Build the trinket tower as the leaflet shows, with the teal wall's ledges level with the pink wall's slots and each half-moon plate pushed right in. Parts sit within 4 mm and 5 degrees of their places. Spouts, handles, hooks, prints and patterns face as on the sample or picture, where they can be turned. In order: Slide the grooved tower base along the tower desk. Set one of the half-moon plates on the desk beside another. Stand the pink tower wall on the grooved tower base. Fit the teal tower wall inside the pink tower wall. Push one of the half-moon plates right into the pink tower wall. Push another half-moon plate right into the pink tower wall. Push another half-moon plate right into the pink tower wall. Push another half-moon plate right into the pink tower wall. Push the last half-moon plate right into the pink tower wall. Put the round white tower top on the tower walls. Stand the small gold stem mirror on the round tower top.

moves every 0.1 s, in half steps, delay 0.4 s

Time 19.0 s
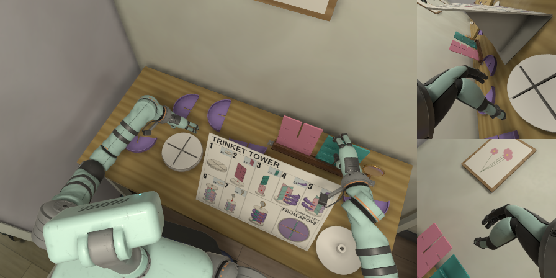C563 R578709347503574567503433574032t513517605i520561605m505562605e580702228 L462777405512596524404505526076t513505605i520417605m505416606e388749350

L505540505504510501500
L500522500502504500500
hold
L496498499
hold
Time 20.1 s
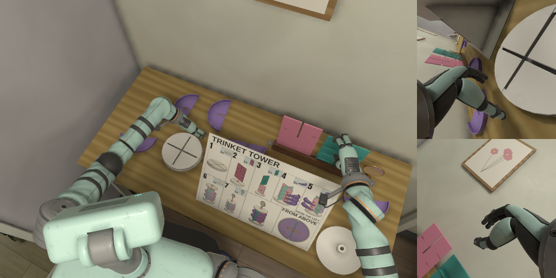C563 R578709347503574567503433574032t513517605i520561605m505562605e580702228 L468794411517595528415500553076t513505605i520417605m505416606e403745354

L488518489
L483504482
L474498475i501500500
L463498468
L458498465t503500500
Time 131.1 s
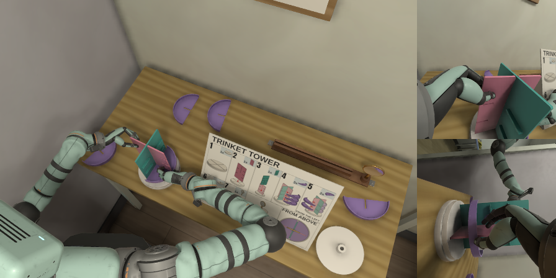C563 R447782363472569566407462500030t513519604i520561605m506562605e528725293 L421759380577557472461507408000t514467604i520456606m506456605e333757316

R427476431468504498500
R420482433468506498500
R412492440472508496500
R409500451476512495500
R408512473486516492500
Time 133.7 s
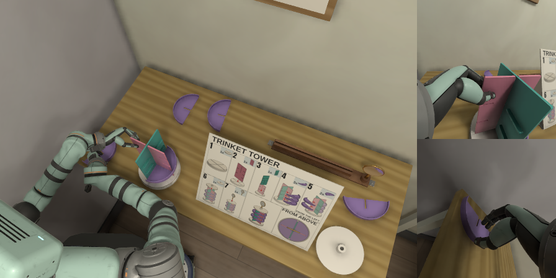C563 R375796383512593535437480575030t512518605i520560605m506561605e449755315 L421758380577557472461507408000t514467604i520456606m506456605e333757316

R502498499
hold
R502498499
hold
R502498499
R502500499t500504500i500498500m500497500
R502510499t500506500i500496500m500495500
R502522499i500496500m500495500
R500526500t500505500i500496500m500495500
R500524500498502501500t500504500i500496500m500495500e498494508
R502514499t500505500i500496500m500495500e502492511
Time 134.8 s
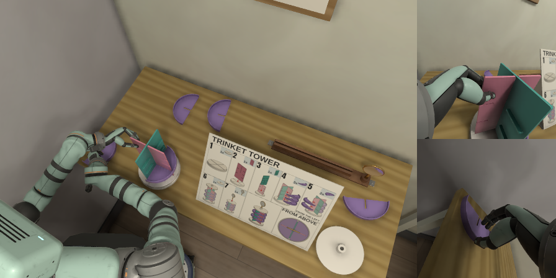C563 R375797383512593535437480575027t512519605i520559605m506559605e450755315 L421758380577557472461507408000t514467604i520456606m506456605e333757316

R502504499500500500500t500505500i500496500m500494500
Rt500505500i500495500m500494500
R502496499t500505500i500495500m500494500
Rt500505500i500495500m500494500
Rt500505500i500495500m500495500
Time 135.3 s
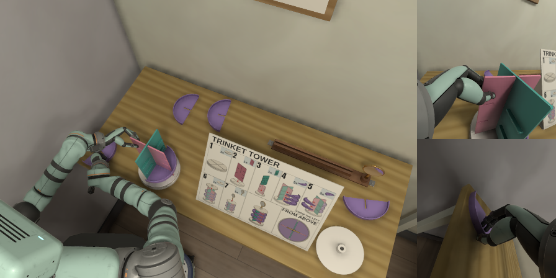C563 R376803383512593534438480576013t512527605i520553605m505552605e449755315 L421758380577557472461507408000t514468604i520456606m506456605e333757316

Rt500503500i500495500m500499499
Rt500500499i500495500 Lt501473486i495515493
Rt501513495i499496498m499492496
Rt503524489i498491495m498487493
Rt504532483i497488493m498484491 Li494512495
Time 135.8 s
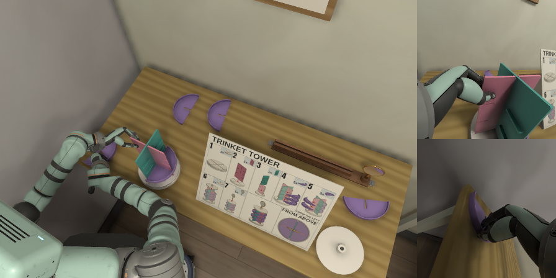C563 R376803383512593534438480576001t513532605i520547606m506545607e449755315 L421758380577557472461507408000t514467604i520456606m506456605e333757316

Rt503527487i497490495m497486493 L501502497
hold
Rm497485492
Rt505526486
Rm497485491
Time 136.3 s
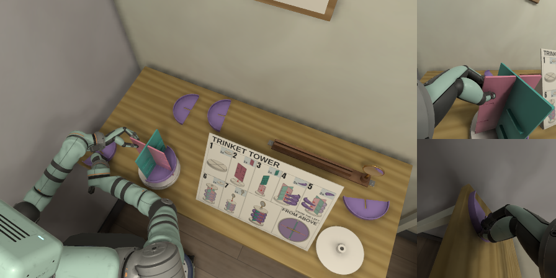C563 R376803384512593534438480576000t513534604i521544604m507544605e449755315 L421759380577557472462507408000t514468604i524457606m506457605e333757316

hold
Rt505526487
hold
Rt504525487i498488494 Lt502472485i493513494
hold
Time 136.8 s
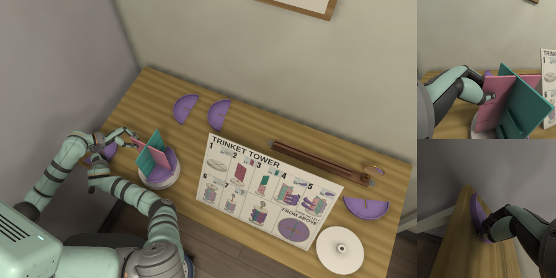C563 R376803384512593534437480576000t513535604i519545605m505544606e449755315 L421759380577557472462507408000t514468604i524457606m506457605e333757316

hold
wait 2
R501480497
R500462493499498503500 L501504497
R502452476494496506500 L501506497i492514494
R505450453490492511500
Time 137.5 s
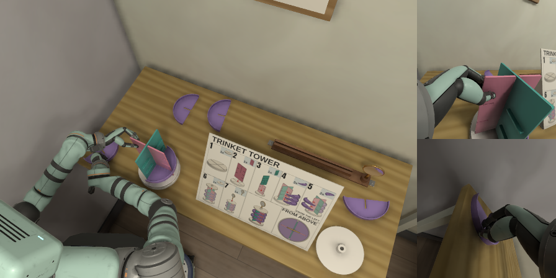C563 R376803384512593534438480576000t513535604i519545605m505544606e449755315 L421759380577557472462507408000t514468604i524457606m506457605e333757316

R510454429487486517500
R513462411483480522500e564524474 L502506499
R520470403479480524500e569520471
R526478402478480522500
R532482400478478522500
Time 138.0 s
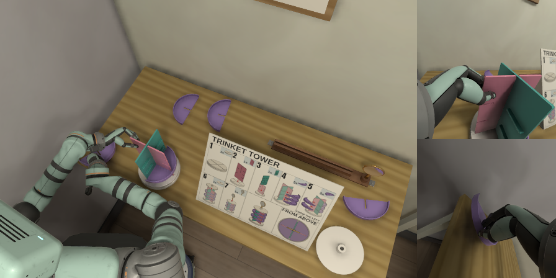C563 R376793376505595530435480574000t513535604i520545605m505544606e454757314 L421759380578557472462507408000t515468604i524457606m506457605e333757316

R539486401479478524500
R550490404480480521500
R559494410483482519500 Li492515493m498514492
R571498419487484517500
R580500428487486514500
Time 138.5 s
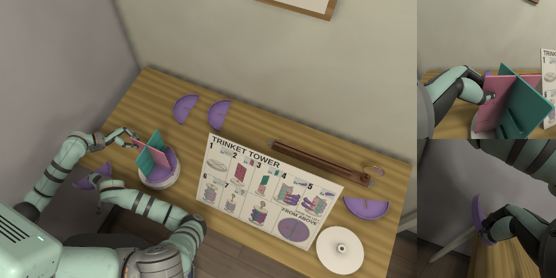C563 R382786349480597510426478564000t513535604i520546605m505544606e473762305 L421759380577557472461507408000t515468604i524457606m506457605e333757316

R588502437490488511500 Lt503473486i495517491
R593504446493490508500
R597502455
R600502465499496503500
R604502472503496501500
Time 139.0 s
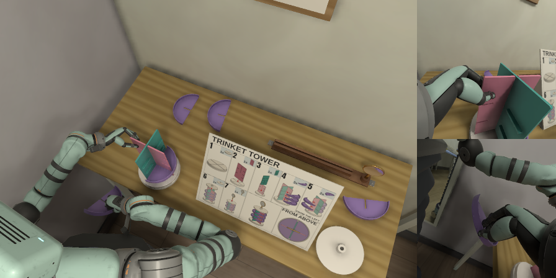C563 R400785327465593494421474555000t513535604i520546605m505544606e499759291 L421758380578557472461507408000t513467604i519456606m504456606e334757316

R606500480505498497500
R605496490508500493500
R605492501513504490500
R597484515517506485500 Lt502473486i494517492
R584476525519508482500
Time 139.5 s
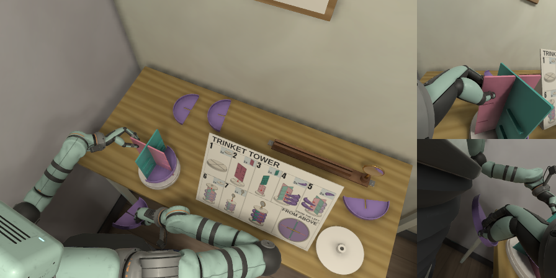C563 R427786316463592493419471551000t513535604i520546605m505544606e525737280 L421759380577557472461507408000t514467604i521457606m504456606e334757317

R566470538523510480500
R550466550525512479500
R537464559525514476500
R526462568525514476500
R520466578524514477500
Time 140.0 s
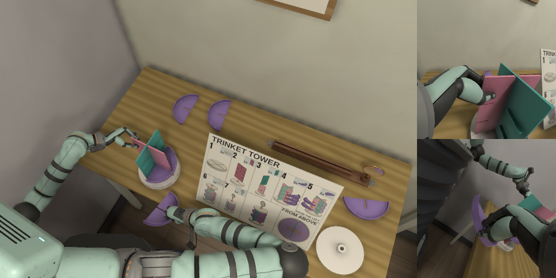C563 R454783320475596508418474552000t513535604i520546605m505544606e536709273 L421759380577557472461507408000t514467604i521457606m504456606e334757316

R516474583523514480500
R515486570515510486500
R513496550508504493500 Lt501473486
R507500528
hold
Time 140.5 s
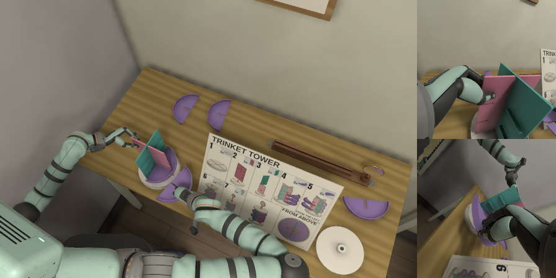C563 R463774339498595531419480556000t513535604i520546605m505544606e536711268 L421759380577557472461507408000t514467604i521457606m504456606e334757317

hold
R497496499
hold
hold
hold
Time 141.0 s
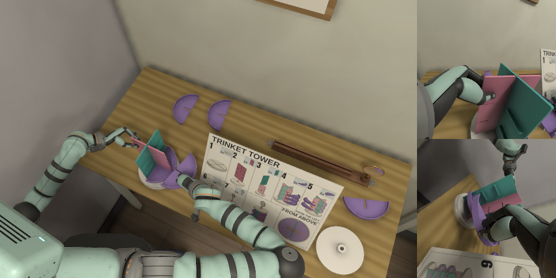C563 R466774348503593536420480557000t513535604i520546605m505544606e535715273 L421759380577557472461507408000t514467604i521457606m504456606e334757317

hold
R496496500
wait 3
R497496499504496500500 Lt500474486m499514491
R497496502505492501500
R495498503504488500500
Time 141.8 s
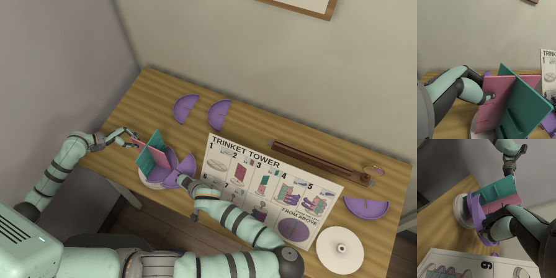C563 R466773348503593536420480557000t513535604i520546605m505544606e535716273 L421759380577557472461507408000t514467604i521457606m504456606e334757317

R495498503504486500500 Lt500473486m498513492
R495498503505486501500
R495496503505488501500
R494496501504488500500
R497496502504490500500
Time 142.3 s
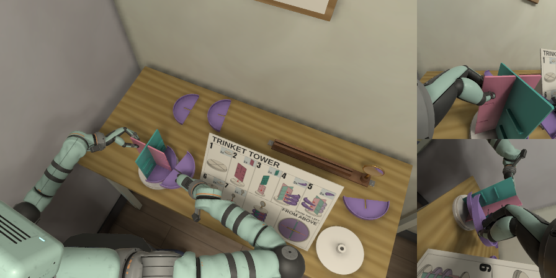C563 R465773349501592539417479552000t513535604i520546605m505544606e535715274 L421759380577557472461507408000t514468604i521457606m507457605e334757317

R498496501
hold
hold
R491496505502498499500
R485496511503496501500
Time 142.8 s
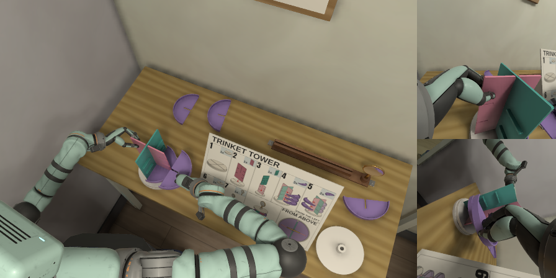C563 R464773350495590543412476541000t513535604i520546605m505544606e536710277 L421759380577557472461507408000t513468604i521457606m505456605e334757317

R484496512
R487496510
R488496507
R488496507
R490496506
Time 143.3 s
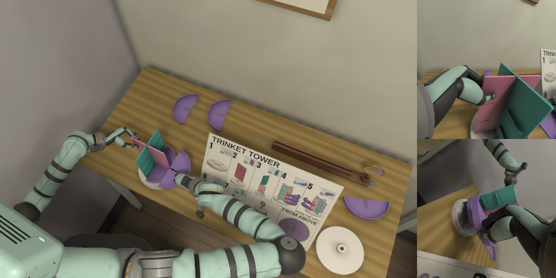C563 R463773351494590544411475539000t513535604i520546605m505544606e535711278 L421759380577557472461507408000t513468604i521457606m505456605e334757317

hold
hold
hold
R497498502500498500500
R496498505503496501500
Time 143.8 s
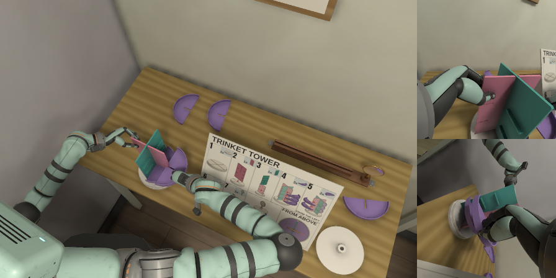C563 R460773353494590544411475539000t514535604i520546605m505544606e534714281 L421759380577557472461507408000t513468604i521457606m505456605e334757317

R492498509
R485498511
R483496510
R484496509
R488496507
hold
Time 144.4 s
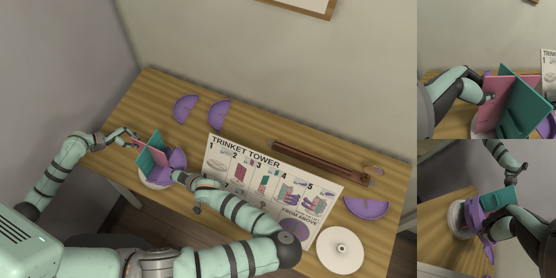C563 R459773355493589545411475537000t514535604i520546605m505544606e534714282 L421759380577557472462507408000t513468604i521457606m505457605e334757317

Li494518491
hold
hold
R499498503500494500500
R500496504498492501500
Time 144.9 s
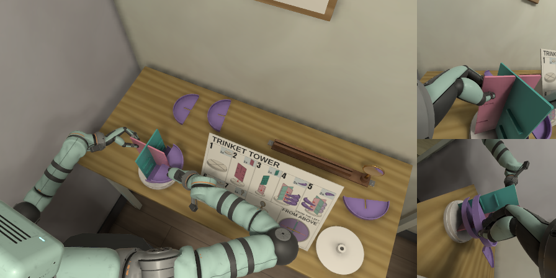C563 R457773357493589545411475537000t514535604i520546605m505543606e533717284 L421759380577557472461507408000t513468604i520457606m505456605e334757317

R495496507
R489496509500498500500
R487496505500500500500
R488496503500504500500
R488498500500506500500
R489498502500506500500 Lt500474487i495518491
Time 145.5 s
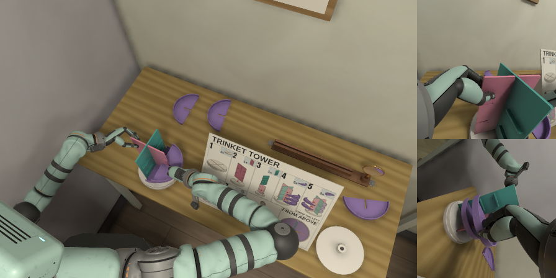C563 R457773358491590544410474534000t514535604i520546605m505543606e533714287 L421759380577557472461507408000t513468604i519457606m505456605e334757317

R491496501
hold
hold
hold
hold
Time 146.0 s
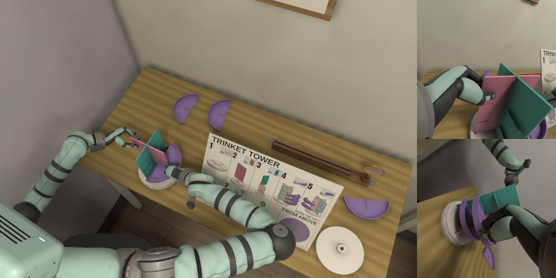C563 R454773358493590544411475537000t514535604i520546605m505543606e532718287 L421759380577557472461507408000t513468604i520457606m505456605e333757317

Re503480512
Re502464524
R497498499e502462524
Re500468521
hold
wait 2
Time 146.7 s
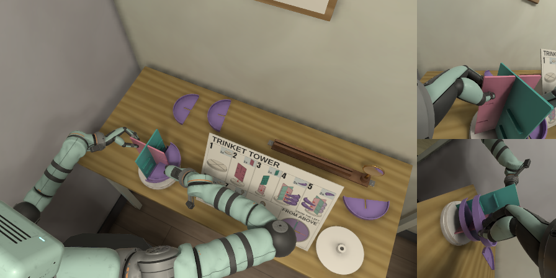C563 R454773358493590544411475537000t514535604i520546605m505543606e532715289 L421759381577557472462507408000t513468604i521457606m505457605e333757317

Rt502516493i498492497m500491495
R500498500t500503499i500499499m500498499
Rt500499500i500501500m500501500
Rt500499500i500501500m499501500
R500496500503492501500t500498500i500502500m500502500
R498496501504484502500t500498500i500502500
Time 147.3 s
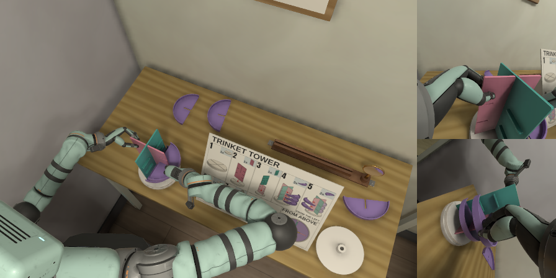C563 R454773358493590544411475537000t514535604i519546605m505544606e532711292 L421759380577557472462507408000t513468604i521457606m505457605e333757317

R497496502505474504500t500492500i500508500m499509499
R498494504507468505500t499485499i500513500m499513499
R499494505508466507500t499480498i500515500m500515499
R499494505508466507500t499487500i500509500m500511500e481452546
R498494504506474506500t500495500
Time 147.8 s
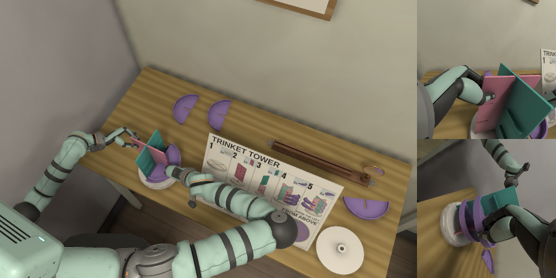C563 R454773359489589545409473532003t514532605i520549605m506546606e532708293 L421759380577557472462507408000t513468604i521457606m505457605e334757316

R494496501502482503500
R489498504503490501500
R482500508
R478500510
R478500510t499503500
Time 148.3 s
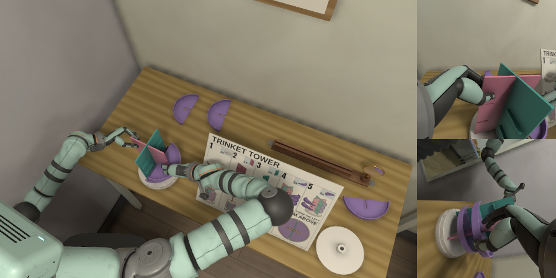C563 R453772360471584545406467502037t513513604i520564605m505563605e528695304 L421759381577557472462507408000t513468604i521457606m505457605e334757316

R485500506
R490500503t499505501
hold
Rt500506500 Li493519491m499513493
Rt500506500
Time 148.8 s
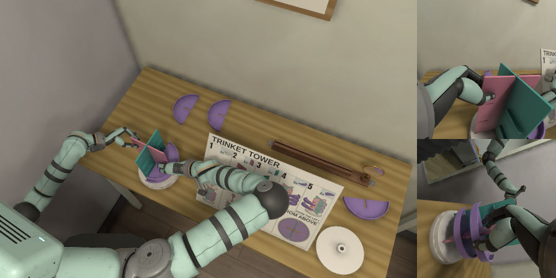C563 R449772362469584545406466497039t513512604i520564605m505564605e526696308 L421759380577557472462507408000t513468604i521457606m505457605e333757316

hold
Rt500505500 Lm498512493
hold
Rt500504499 Lm498511494
hold
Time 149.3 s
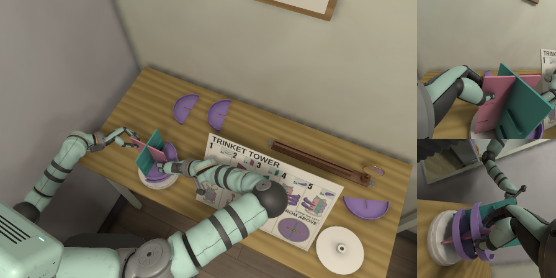C563 R448772363469584545406466497037t512514605i520564605m505564605e526696309 L421759381577557472462507408000t513468604i521457606m506457605e333757316

R496498500
R490498503 Lm499512493
R485498506
R483498507t500502500
R485498506
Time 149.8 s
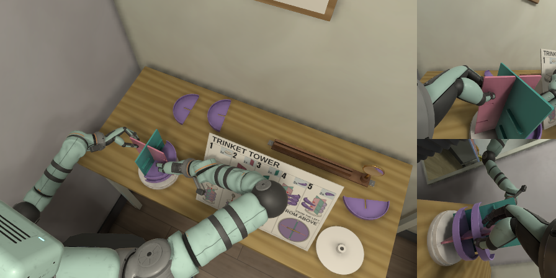C563 R448772363469584545406466497035t513516604i520564605m505564605e526696309 L421759380577557472462507408000t513468604i521457606m505457605e333757317

R490498503
R494500501
hold
hold
R503496498t499503500i500499500m500499500 L499506498t500476489i494517492m499510495
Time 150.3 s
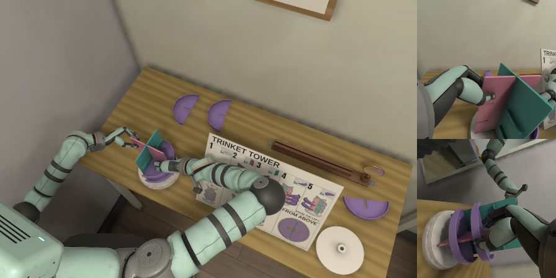C563 R446772364469584545406466497036t513515605i520564605m505564605e525697311 L421759381577557472462507408000t513468604i521457606m505457605e333757317

R511492496t500504500 L499504498t499488496i497508497m499505498
R510480494t500511498i500495499m500495498 L497502499t500501500i500499500m499500500
R505464493t502520495i499490498m500490497 Lm499499500
R495454491497500499500t502520494i499489498m500489497 L496500498t500501499i500498500m500498499
R485450486496502498500t499493501i501502501m500502501 L493496500t499501500i500496501m500497500
R470440476497508495500i501506502 L481486504t499503500i500494501m500496500
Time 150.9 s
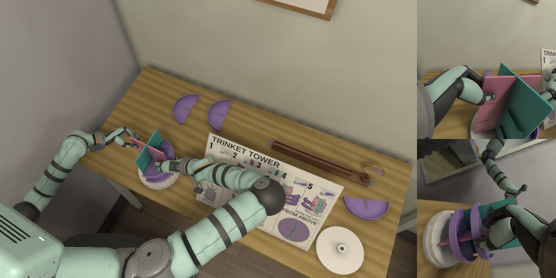C563 R447772364469584545406466497034t513517605i520563605m505563605e525696310 L421759381577557472461507408000t513469604i521457606m507457605e333757317

R455428466497510495500 L469476506t499509500i500486499m500490500
R447418464494512494500m500503501 L464472509t500511500i500484499m500488500
R444414468494514494500 L465470511t500507500i500488498
R446414478494514494500e485464511 L480466521501498497500t500502500i500494499
R449414492494516494500e475458521 L499462533502496496500i500499500
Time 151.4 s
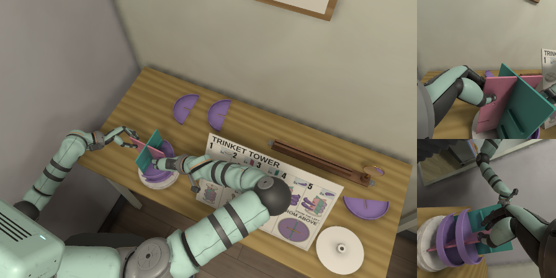C563 R445760360472585544405468501021t513525603i520558605m505558604e526687307 L419758381577557472461506408005t513472604i520455606m505453605e332757317

R458418511495516496500e468448525 L518452547504494495500
R470424532496514498500e467448524 L532440558506494494500
R482430552496514498500e467446519 L538434561507492492500
R493430567499514498500e466446513 L541430562507490492500
R505430569504514500500e475452501 L544430560506492494500e544442551
